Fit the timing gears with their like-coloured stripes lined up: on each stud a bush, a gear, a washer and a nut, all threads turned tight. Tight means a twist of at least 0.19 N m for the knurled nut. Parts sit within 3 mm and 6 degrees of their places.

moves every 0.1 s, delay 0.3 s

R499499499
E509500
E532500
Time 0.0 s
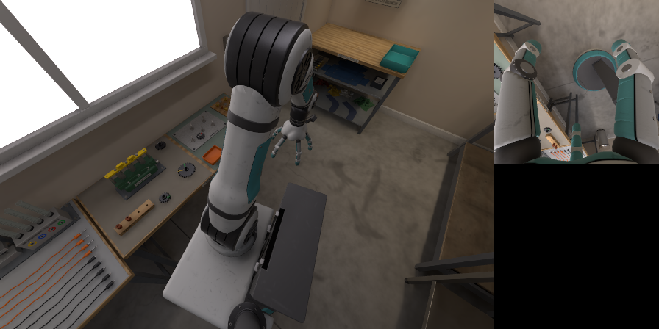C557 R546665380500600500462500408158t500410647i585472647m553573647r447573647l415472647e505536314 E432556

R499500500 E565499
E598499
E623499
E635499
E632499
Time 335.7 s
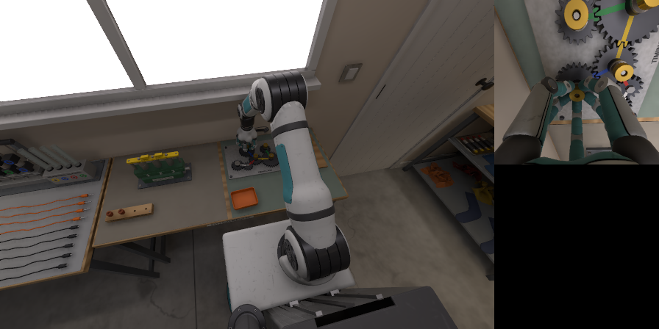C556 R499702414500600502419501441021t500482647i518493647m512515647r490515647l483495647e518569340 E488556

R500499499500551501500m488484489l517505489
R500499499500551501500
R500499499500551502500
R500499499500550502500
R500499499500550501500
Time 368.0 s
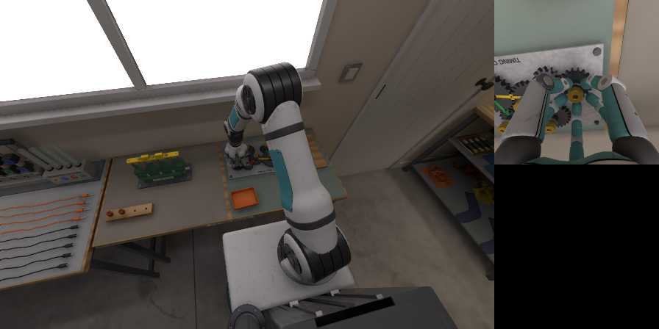C556 R486703389500600500422500562032t500476647i523492647m515519646r486520647l477493646e511560330 E488556

R501499500500449500500
R501499500500448500500
R501499499500448500500
R501499499501449500500
R501499499501449500500
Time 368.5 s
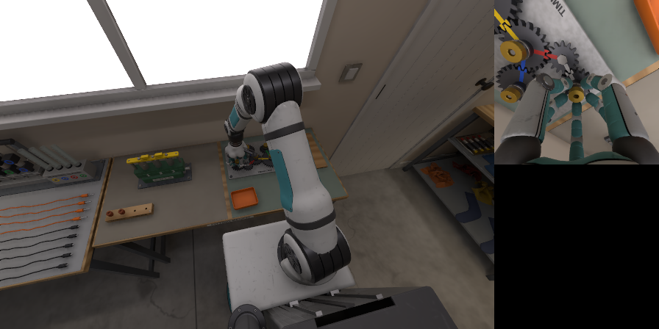C556 R486703389500600500405500468032t500476647i523492647m515519646r486520647l477493646e511560331 E488556

R501499499500448500500
R501499499500448500500
R501499500500453500500
R501499500500459500500
R501499499500473500500
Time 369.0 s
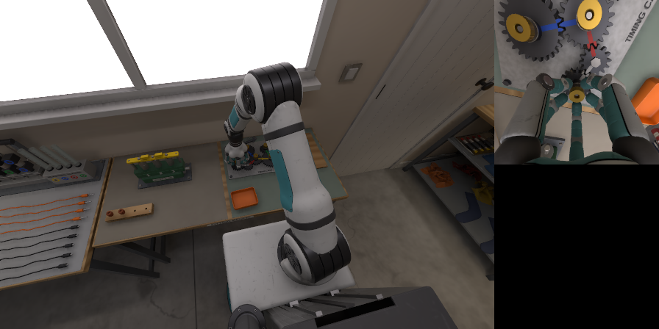C556 R486703389500600500475500403032t500476647i523492647m515519646r486520647l477493646e511560330 E488556

R501499499500489500500
hold
hold
R501498499500502501500t500503500i498501500m499499500r501498500l502500500
R502497499500504501500t500505500i495502500m497497500r503496500l504501500
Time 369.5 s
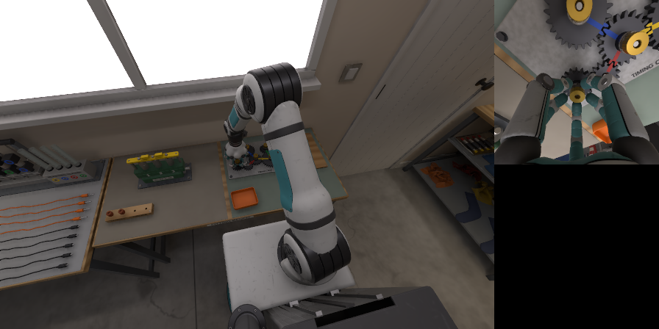C556 R486703389500600500516500401032t500476647i523492647m515519646r486520647l477493646e511560330 E488556

R502497500500509500500t500505500l504501500
R501499499500516500500t500505500i495502500m497497500r503496500l504502500
R501500499500530500500t500505500i495502500m497497500r503496500l504502500
R501499499500544500500t500501500i499500500m500501500r503496500l504501500
R501499499500550500500t500500499m500501500r500499500l505501500
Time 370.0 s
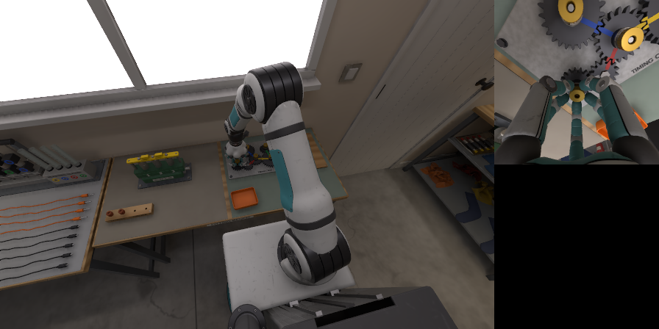C556 R486702389500600500506500400025t500480647i520494647m513517646r488517647l480494646e511560330 E488556

R501500499500551500500t500506497i492503496m496494497r504494496l505501497
R501500499500551500500t500512494i484506491m492488493r507489492l511504493
R501500498500551500500t500516492i479509488m488484490r511484489l517505489
R501499498500551500500m489485490
R501499498500551500500m490485490
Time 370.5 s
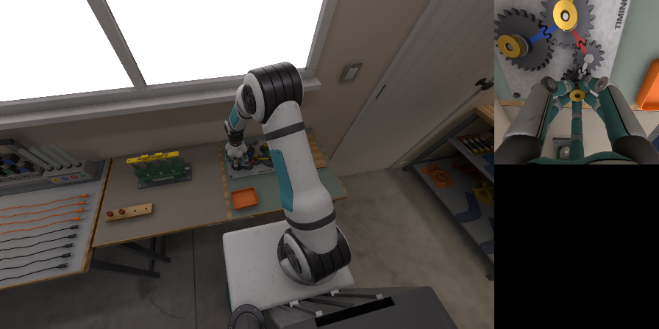C556 R486702389500600500422500438021t500482647i519493647m511516646r490515647l483495646e511560330 E488556

R500499499500552500500m492485491
R500499499500552501500
R500499499500551501500
R500499499500551500500
R500499499500551500500
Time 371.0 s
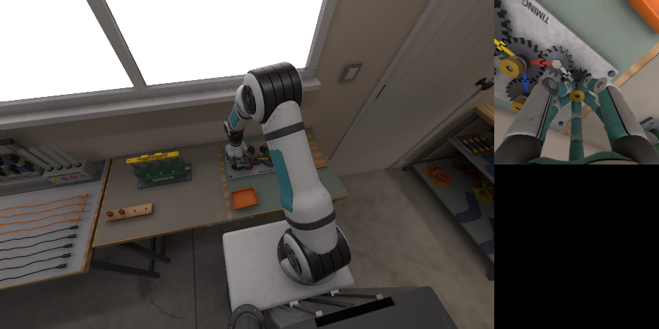C556 R486702389500600500405500531020t500482647i518493647m510516646r489514646l484495646e511560330 E488556

R500499499500551501500
R500499499500551501500
R499499499500551500500
R499499499500551500500
R499499499500552501500m493484491r512485489
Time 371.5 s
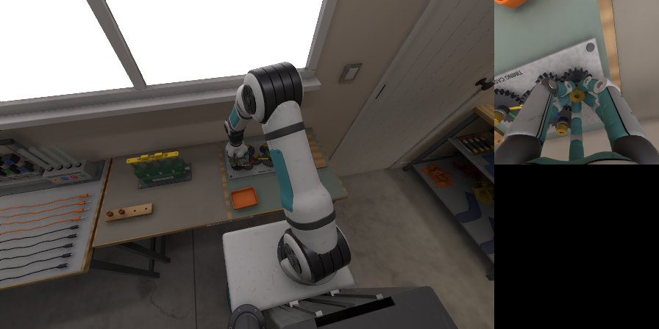C556 R486702389500600500473500596020t500482647i517493647m510516646r489514647l484495646e511560330 E488556

R500499500501552501500
R500499500501551500500
R499499500500551500500
R500499500500551501500
R500499500500551501500
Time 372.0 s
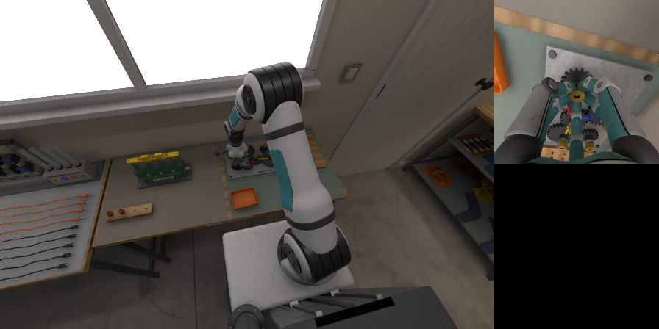C556 R486702389500600500565500576020t500483647i517494647m510516646r490515647l484495646e511560330 E488556

R500499500500551500500
R500499500500551500500m493483490
R500499500500551500500
R501499500500551500500
R501499500501548500500
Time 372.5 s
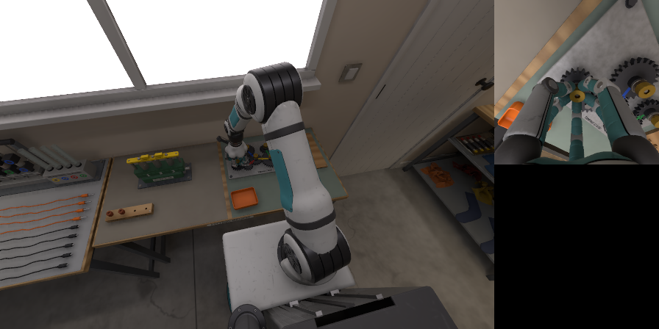C556 R486702389500600500599500488020t500483647i518494647m511516646r490515647l484495646e511560330 E488556

R501499500501542500500
R501499500500527501500
hold
R501499499500502500500t500511494i485507491m494486492r509487491l513502492
Rr509487492l513502493
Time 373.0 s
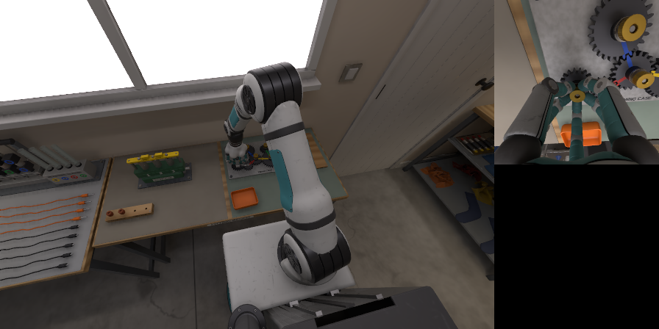C556 R486702389500600500561500421020t500483647i518493647m511516646r490515647l484495646e511560330 E488556

Rt500510495i486507492m495487493r508489493l511502494
Rt500509496i487507493m495488494r507490494l510502495
Rt500504498i494503497m498495497r503495497l505501497
R501499500500502500500t500500499i499500500m499500500r500499500l500500499
R501499500500497500500t500499500i501500500m500501500r500501500l499500500
R501499500500489500500m501500500
R501499499500474500500t500499500m501500500r500501500
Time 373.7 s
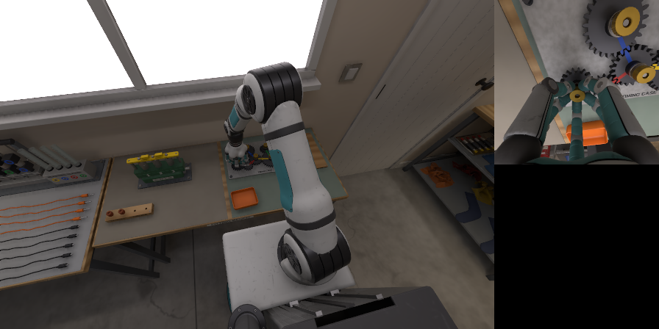C556 R486702389500600500559500419021t500482647i519493647m511516646r490515647l483495646e511560330 E488556

R501500499500459500500t500498499i502499499m502501499r499501499l499499499
R501499500500451501500t500495499i505498499m504504499r497504499l495498499
R501499500500449501500r497504499l493498500
R502499499500448500500t500497500i503499500m502502500r498503500l495498501
R502499499500448500500i501500500r499501500l498499501
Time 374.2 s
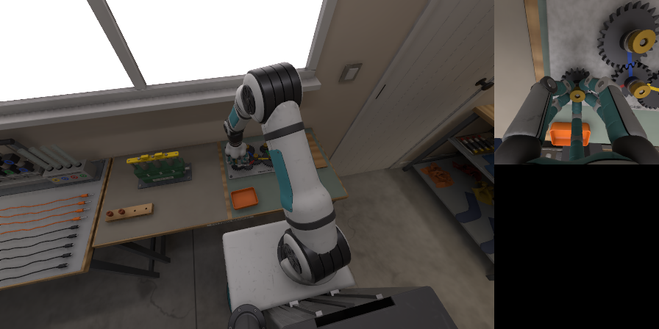C556 R486703389500600500590500456026t500480647i520493647m513518646r488517647l482494646e511560330 E488556

R501499499500449500500i499501500m499499501
R501499499500449500500
R501499499500448500500
R501499499500448500500
R501499499500449500500
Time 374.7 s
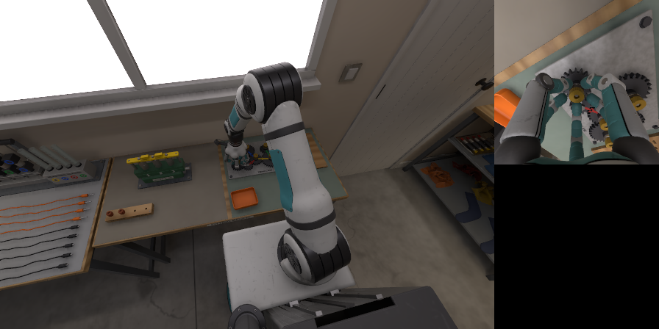C556 R486702389500600500586500550034t500476646i524492647m515521647r486520646l476492646e511560330 E488556

R501499499500449500500
R501499500500448501500
R501499500500448500500
R501499499500449500500
R501499499500449500500
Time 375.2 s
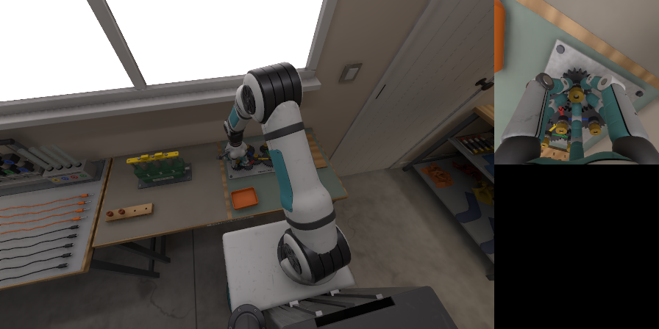C556 R486702389500600500505500600033t500476646i523492647m515520647r486520646l476492646e511560330 E488556

R502499499500449500500
R501499499500448500500
R501499499500448500500
R501499500500449500500
R501499500500449500500
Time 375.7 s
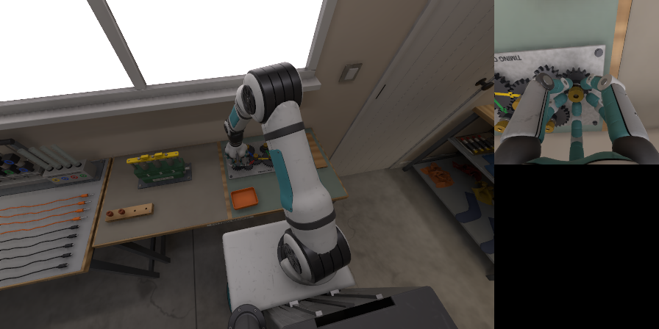C556 R486702389500600500419500559033t500476646i523492647m515520647r486520646l476492646e511560330 E488556

R501499499500448500500
R501499499500448500500
R501499499501449500500
R501499499501449501500
R501499499500448500500
